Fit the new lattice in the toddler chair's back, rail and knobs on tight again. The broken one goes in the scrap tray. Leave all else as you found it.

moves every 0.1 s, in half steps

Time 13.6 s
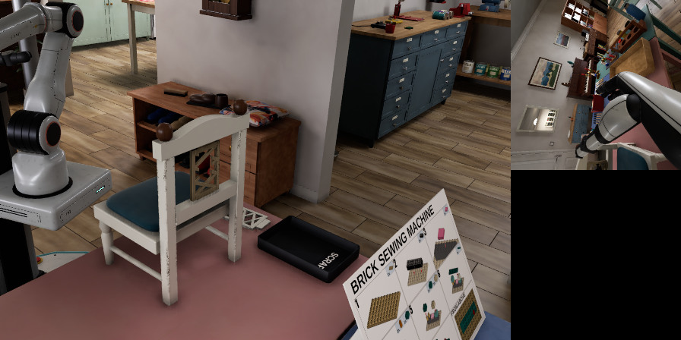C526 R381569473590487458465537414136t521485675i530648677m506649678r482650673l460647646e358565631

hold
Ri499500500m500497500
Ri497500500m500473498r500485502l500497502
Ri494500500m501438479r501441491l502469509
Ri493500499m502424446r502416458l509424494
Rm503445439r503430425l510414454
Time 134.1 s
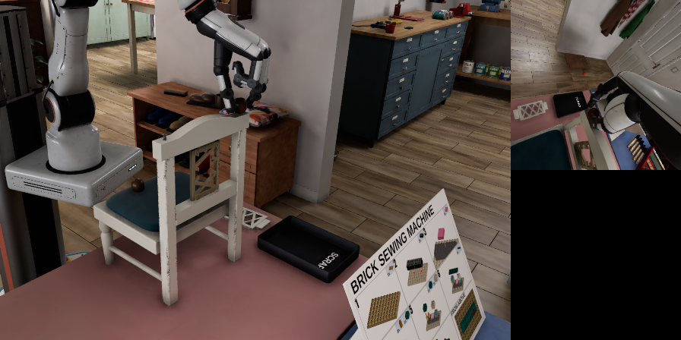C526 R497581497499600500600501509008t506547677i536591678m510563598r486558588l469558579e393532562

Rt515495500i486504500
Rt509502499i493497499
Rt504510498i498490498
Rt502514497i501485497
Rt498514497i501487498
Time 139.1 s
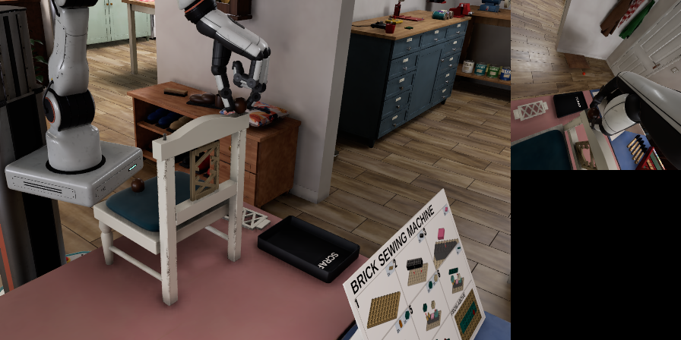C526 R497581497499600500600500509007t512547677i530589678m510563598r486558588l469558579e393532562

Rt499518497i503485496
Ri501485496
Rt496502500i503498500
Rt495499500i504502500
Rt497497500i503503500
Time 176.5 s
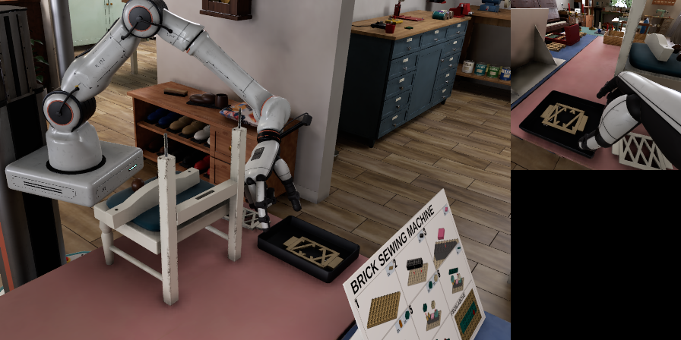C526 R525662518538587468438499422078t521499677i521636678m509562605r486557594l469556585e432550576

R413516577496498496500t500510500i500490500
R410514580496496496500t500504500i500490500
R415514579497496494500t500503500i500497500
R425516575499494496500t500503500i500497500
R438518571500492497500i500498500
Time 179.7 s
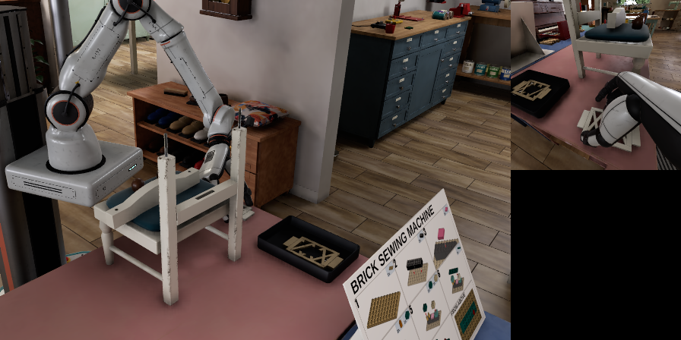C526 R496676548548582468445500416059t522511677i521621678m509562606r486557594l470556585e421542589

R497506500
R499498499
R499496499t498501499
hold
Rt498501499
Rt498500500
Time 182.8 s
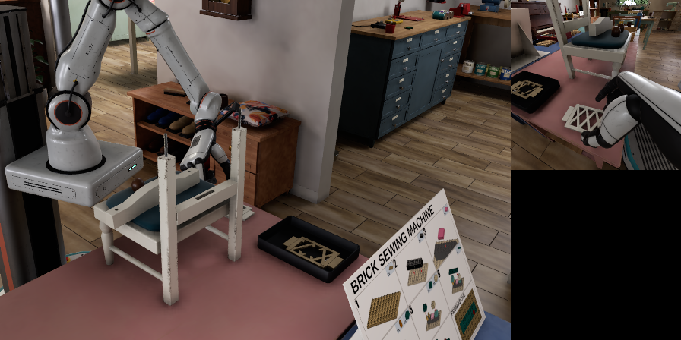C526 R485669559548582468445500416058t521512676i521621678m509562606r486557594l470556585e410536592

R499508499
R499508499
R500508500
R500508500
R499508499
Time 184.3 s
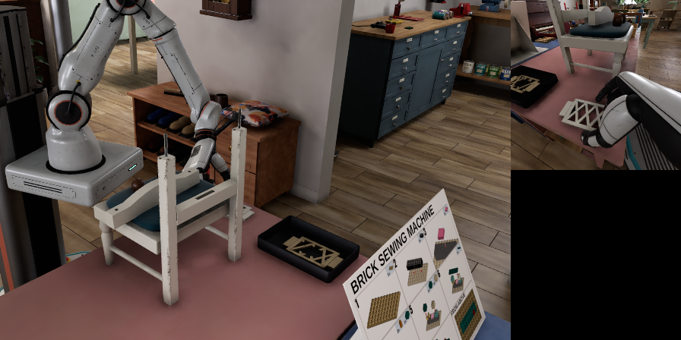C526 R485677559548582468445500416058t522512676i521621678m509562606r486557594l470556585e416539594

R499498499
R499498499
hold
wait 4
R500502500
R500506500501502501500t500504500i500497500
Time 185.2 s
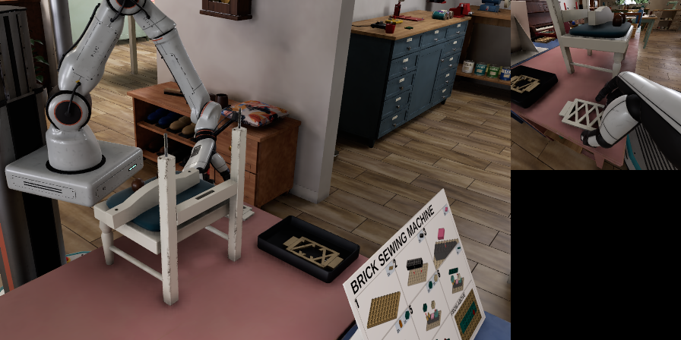C526 R485677559548582468445500416058t522512676i522622678m509562606r486557594l470556585e416540594

Rt500508500i500491499
R499506499t500512494i500488493
Rt499513488i499487489
Rt499508490i501489485
Rt499502505i500495504m500500498r500500499l500500499
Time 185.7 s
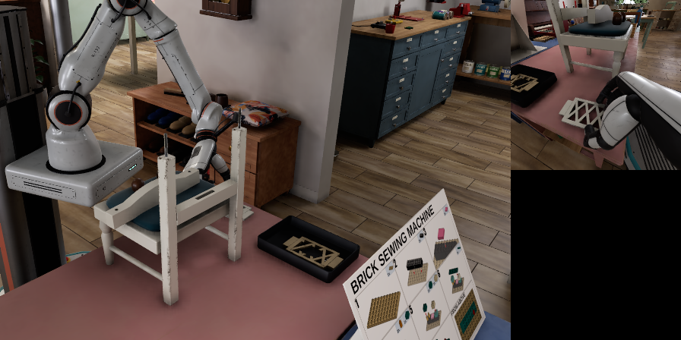C526 R485678559547582468445500417041t523523667i522609665m509562606r486557594l470556585e417540594

Rt502513500i505472488m500500496r500500496l500500496
Rt502524484i505472487m500499495l501500496
Rt500525479i504475483m500500495r500500496l501501496
Rt498531481i502479489m500500495r500500496l501501496
Rt494522485i504469488m500500496r500501496
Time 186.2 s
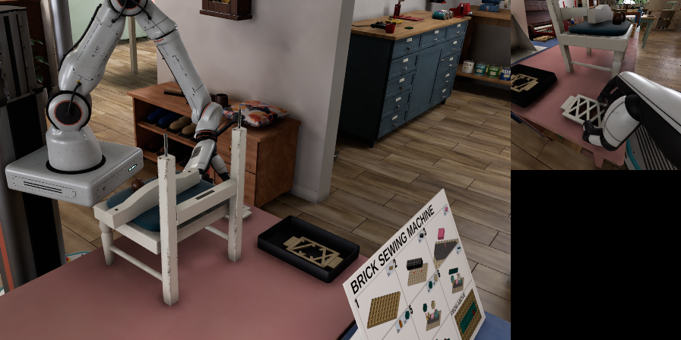C526 R485678559547582468445500417036t531530664i520614664m509562598r486557587l470557579e417540594

Ri506465488m500501496r500501497l500501497
Rt493519487i506463487r500502498
Rr500502498
Rt494520487i507461487m500500499
hold
Rt494521487i507460486m500500499r499501498l500500499
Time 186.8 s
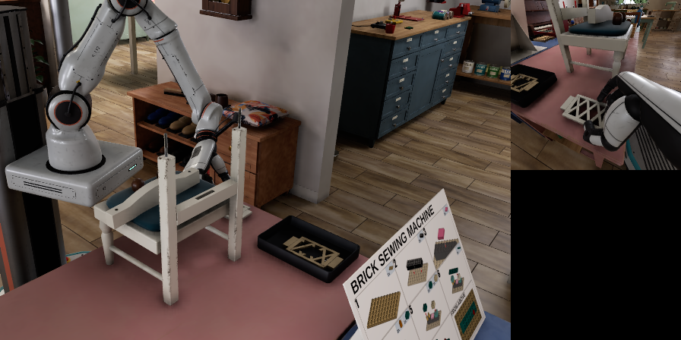C526 R485678559547582468445500417037t529530664i521614665m509563594r486559584l469558576e417540594

R499496499
R499488499t495522486i506459485m500500498l500501498
R499480499t495523485i506458484r500500498
R499472499
R497468500t495524485i504457483m500501498r500501498l501500499
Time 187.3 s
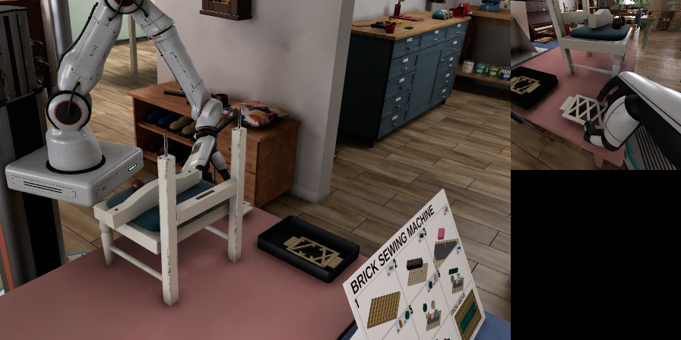C526 R485674559547582468445500417037t527531664i523615665m509563592r486560582l469559574e414538593

R499456499499498499500
R506444497494492500500t495525485i507456483m500501498r500501498l500501499
R520442495484478501500
R537444493472462502500
R553446489462448503500
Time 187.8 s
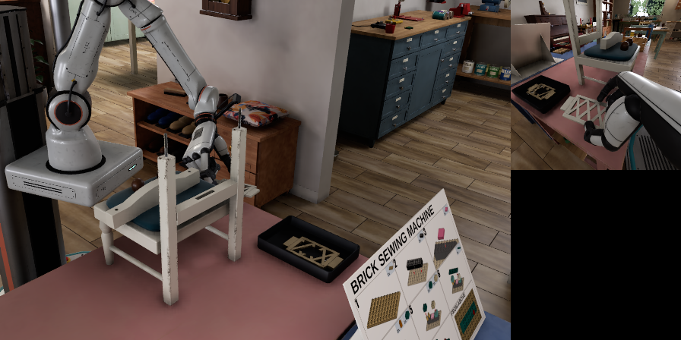C526 R488662558550580468455493411037t527531664i522614665m509564590r486561580l468560573e405534592

R564442487455440501500
R570440487452440498500
R570438487453444497500
R570438487455448495500
R567440487456452494500
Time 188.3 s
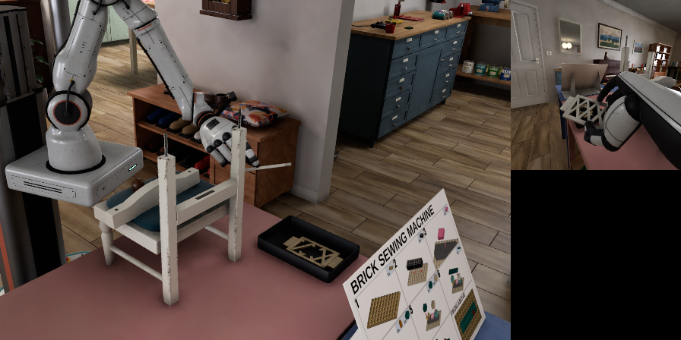C526 R510644555568567469510451414037t527531664i522614665m509564590r486561580l468560573e404533589

R560442486458456493500
R553442481459460491500
R543444476462462491500
R534448472463464493500
R518452467465466494500
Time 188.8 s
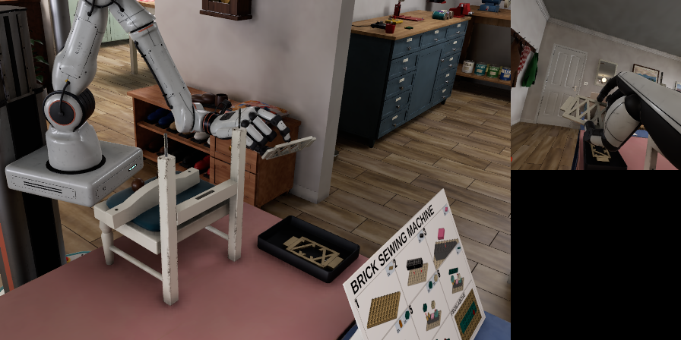C526 R525628550581553476534423446037t527531664i522614665m509564590r486561580l468560573e404533581

R506452462466468496500t494525485i506456482m500500499l501500499
R492454459466472499500
R482458457466474499500
R469462452467476500500
R458464446467480503500
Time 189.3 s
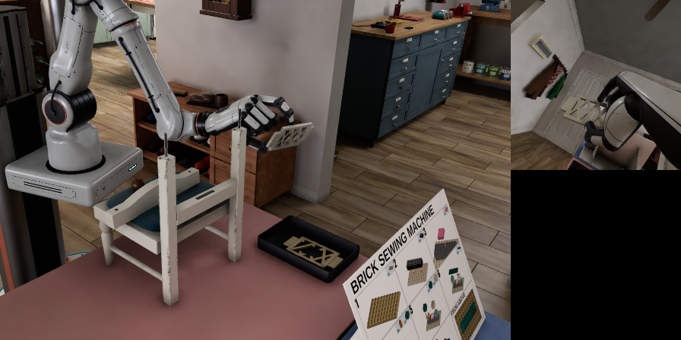C526 R524617541587547482543412480037t525530664i520614664m509564589r486561579l469560572e396531573

R446466444464484506500
R435468441464486508500
R423472437464490511500
R414474436461494514500
R408474435460496518500
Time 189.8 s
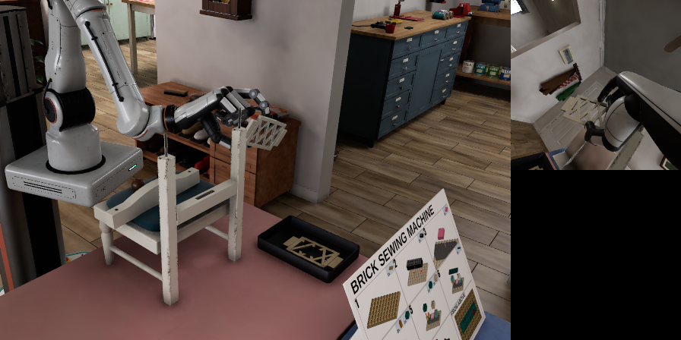C526 R505608523585546476551417521037t525530664i520614664m509564589r486561579l469560572e381528575

R404474434458498519500
R402474432457500524500
R405476432455500528500
R418476431453498532500t495525485i509455482
R431478425452496536500
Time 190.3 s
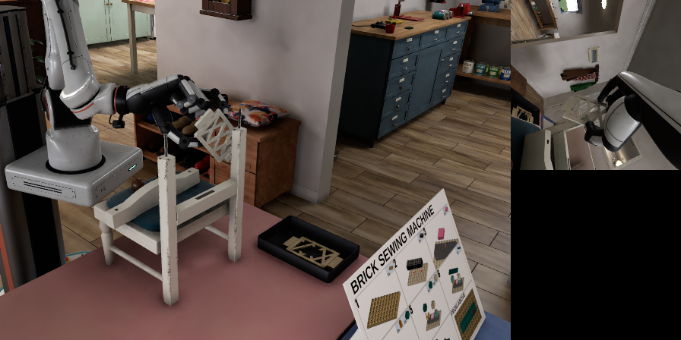C526 R479601504576550458565446553037t525530664i522614665m509564589r486561579l469560572e371528588

R455482422453490541500
R482488419454484542500
R508492417457480539500i500456481
R524496423462478535500
R531498442472482529500
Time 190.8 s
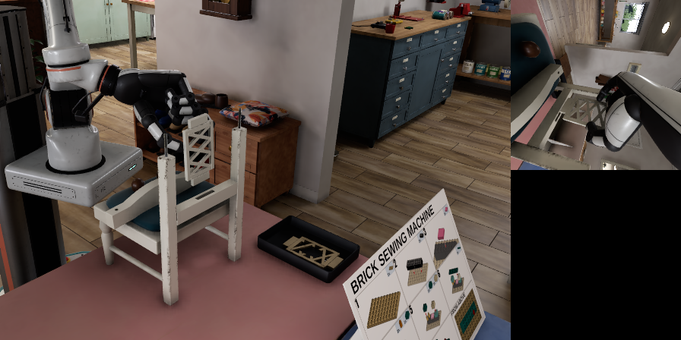C526 R475599481566554448564497577037t523531664i522615665m509564589r486561579l469560572e375528578

R527498461479488519500
R516498482490494509500
hold
hold
hold
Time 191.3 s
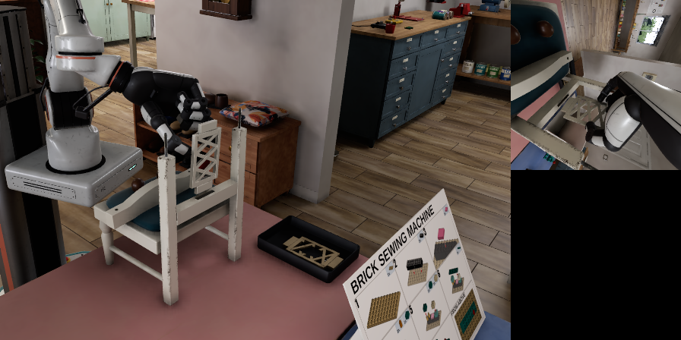C526 R479599476564556447558510580037t523531664i520615664m509564589r486561579l469560572e378529572

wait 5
R500498503
hold
hold
hold
R499500501
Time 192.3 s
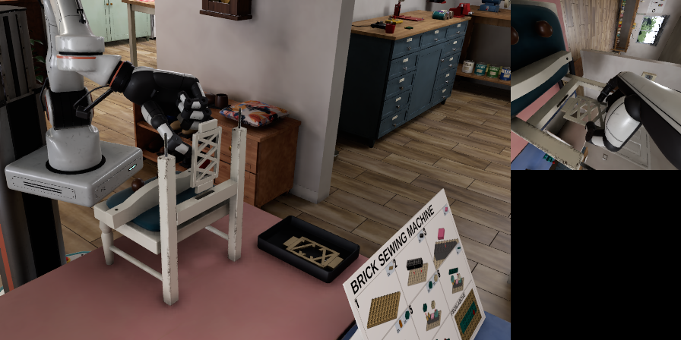C526 R479599476564555447559510580037t523531664i520615664m509564589r486561579l469560572e378528573

R497504503502502496500
R497506503503504494500
R497506503503504494500
R498504504502504496500
R497504506503504497500t498525485i508455481
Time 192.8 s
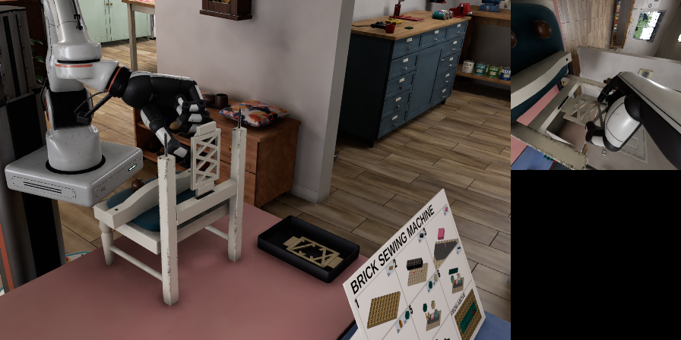C526 R478601477564554446562506578037t523531664i520615664m509564589r486561579l469560572e378528573

R498506504503502497500
R499508501
R499510501
R499510501
R499510501
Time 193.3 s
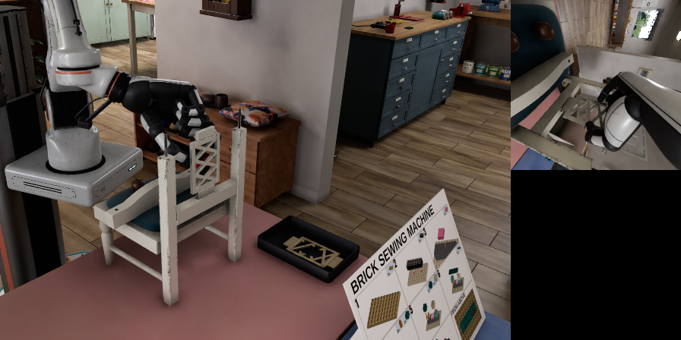C526 R478604477564554446562504578037t525530665i520614664m509564589r486561579l469560572e378528573

R500510500
R500510500
R500512503
R500508503
R499506501
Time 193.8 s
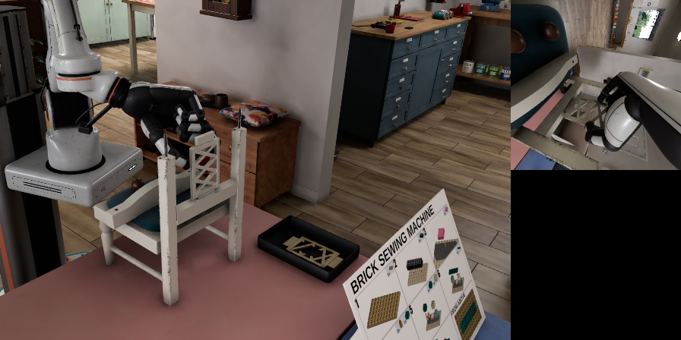C526 R478606477564554446562505578037t525530665i520614664m509564589r486561579l469560572e378529572

R500506500
R500506500
R500504503
hold
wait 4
Rt501514495i504476494
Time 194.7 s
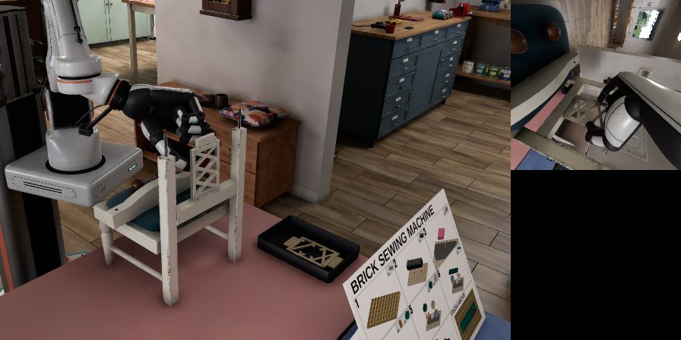C526 R478607477564554446562505578037t524530665i520615664m509564589r486561579l469560572e378529572

R500500506t499500500i500499500
R500498508t500499502i500501502
R498498510t500499505i499503504
R498496510t501499506i500505505
R498494510t501499506i500504505
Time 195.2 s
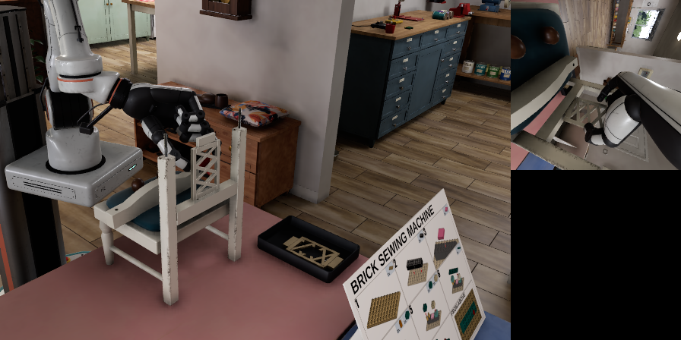C526 R478607479564554446562504578041t524528670i520617668m509564589r486561579l469560572e378528573

R498494507t500493506i501502509m500498506r500500504l501498504
R498496504t496486505i501504508m500499508r500498505l500498504
R497498503t496484503i501506505m500499508r500497510l501497508
R494496505t499489501i501504501m500500509l500499505
R487494509t502494500i500501500m500499508r500500505l500500504
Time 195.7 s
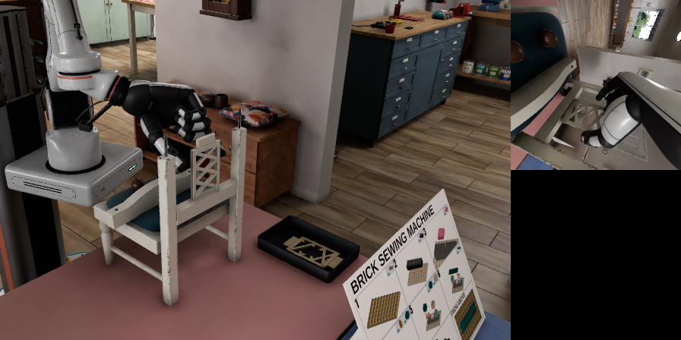C526 R477606480564554446562504578061t521511677i521625678m509562601r486558590l469556580e377528575

R478492517t501498500r500500503l500500502
R469488526m500500503r500500503l501500502
R466486528t499499500l501500502
R471490524r500499502l501500502
R480494516
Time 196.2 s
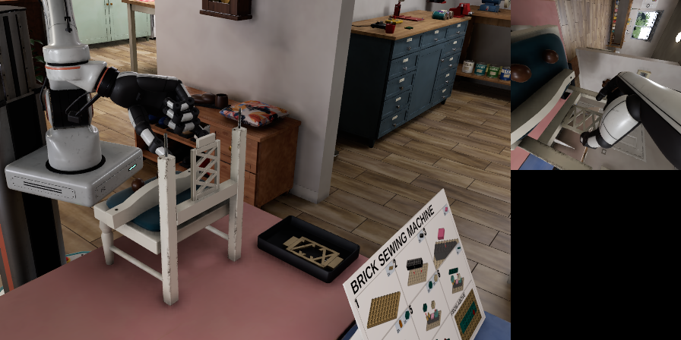C526 R470603486564554446562504578063t522509676i521625677m509562605r486557593l470556583e373528583

R488496508l500499501
Rl500499501
hold
hold
hold
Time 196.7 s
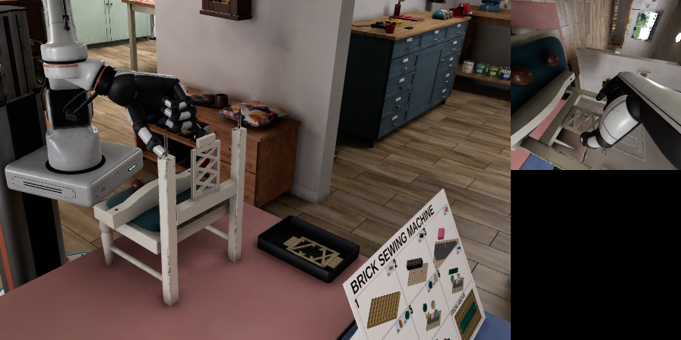C526 R468603487564554446562504578063t522509676i521625677m509562605r486557594l469555584e372528585

hold
Rt500497501i500503501
Rt500490501i500511501
Rt500482500i500518500
Rt500480498i501517498
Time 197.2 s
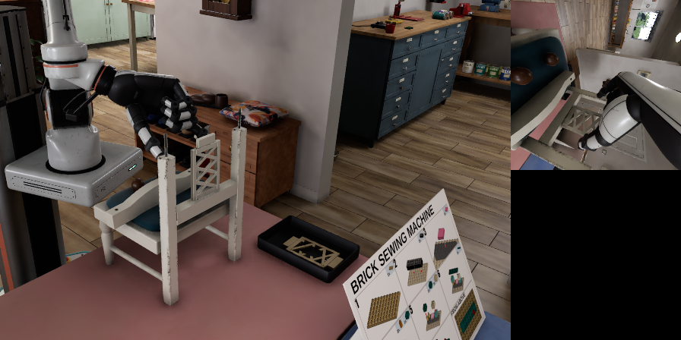C526 R468603487564554446562504578086t521494677i521641678m509562605r486557594l469555584e373528585

Ri501511498
hold
hold
hold
hold
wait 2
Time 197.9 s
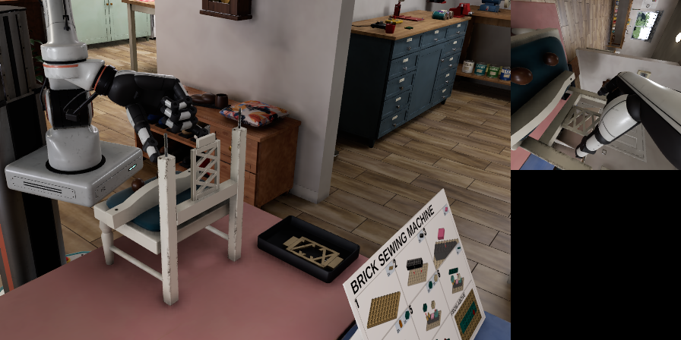C526 R468603487564554446562504578098t521485675i522646677m509562605r486557594l469555584e373528585

hold
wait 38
R499500501506506503500t500507501i500497501
R497500503511514506500t500512501i500491501
R496498504515522511500t500515501i500488501
R496498504518528511500t500512500i500488500
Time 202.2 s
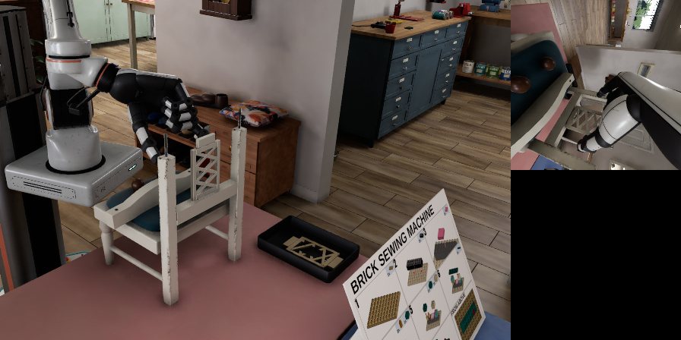C526 R467604487556561444569502572081t522497677i522637678m509562605r486557594l469555584e371528587

R494500503518532508500t499512500i499489500
R491504502518536505500t499512500i499489500
R491504505517540501500t500513500i500489500
R491502505516540496500t500511500i500490500
R490504504513540493500t500510500i500489500
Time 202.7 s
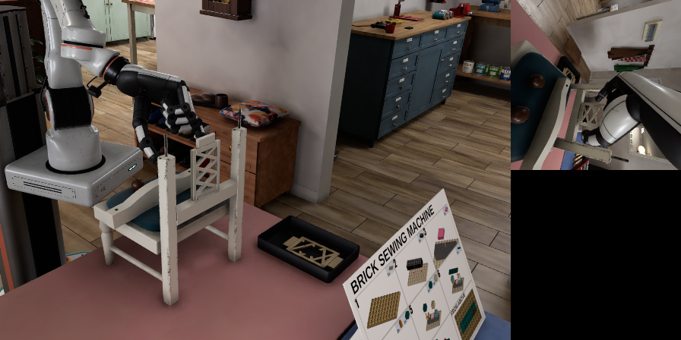C526 R464605488534573441590494544053t521516677i521619678m509562605r486557594l469555584e366529595

R490506501510540491500t500510500i500489500
R491508502508538488500t500509500i500488500
R491508502505536487500t500509500i500488500
R490508501502536487500t500509500i500494500
R490508501500530489500t500499500
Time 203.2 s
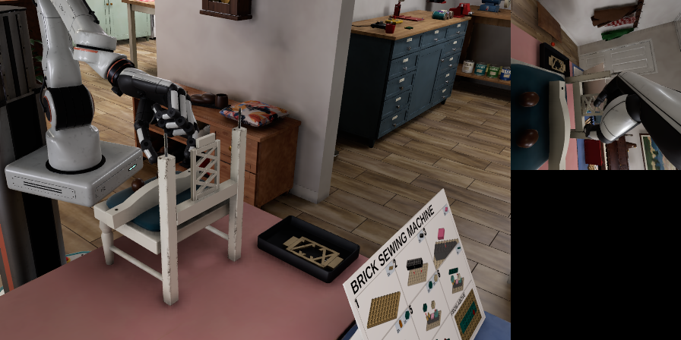C526 R461608488520575437598483511032t521528677i521603678m509562605r486557594l469555584e359531602

R494504503499516493500t501505499i501491498m500500499r500501499l501500499
Rt500501500i500497500m500500501r500501500l501500500
R500500500t500505499i500495499m500500499
R500500500500500500500t501512498i501489498m500500497r500500497l500501498
R500500500t500501500i500499500m500500501r500499500l500500501
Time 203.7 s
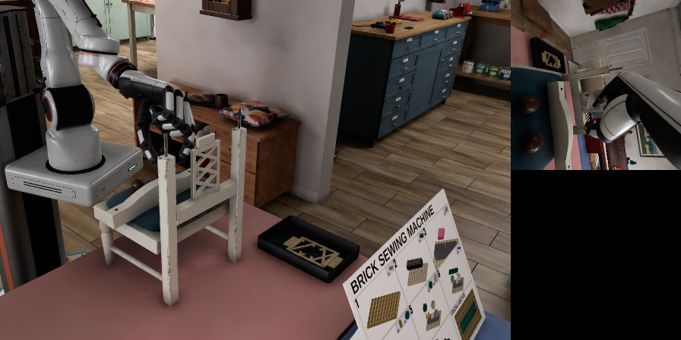C526 R460609488516574435598479501024t521534676i522597678m509562605r486558594l470555584e357532604

Rt500506499i500495499m500500499r500500498l500500499
Rt499494501i498508501m500500502r500500502l500499502
Ri499506501l500500501
R499500499t500495501i499506501
R500500497
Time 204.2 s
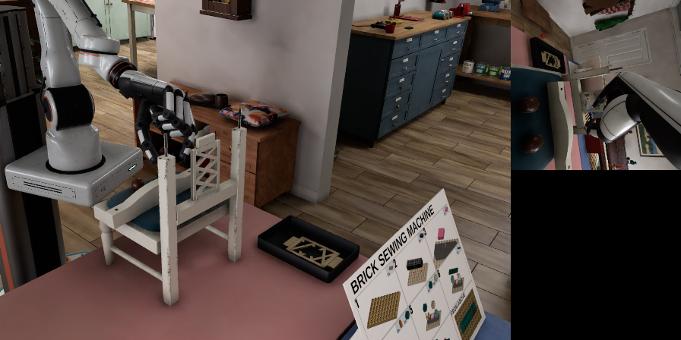C526 R460609488516574435598479500024t521534676i521599678m509562605r486557594l470555585e358532604

hold
R500500500
hold
hold
R503504497499506499500
R504510496500514497500
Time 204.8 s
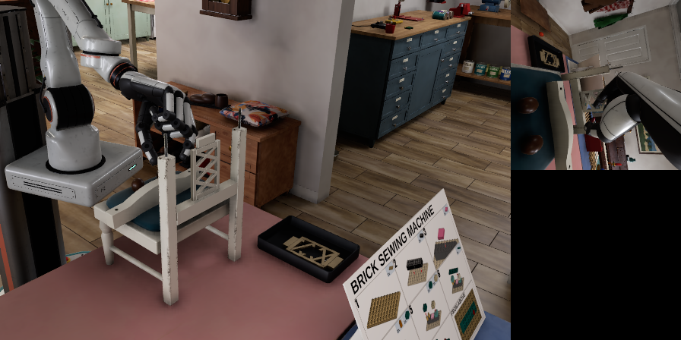C526 R461609487515574434598478497025t521533676i521599678m509562605r486557594l470555585e358532603

R503514497500522497500
R500510497497526497500
R500504497497522500500
R496502498500516500500
R494502500501512501500
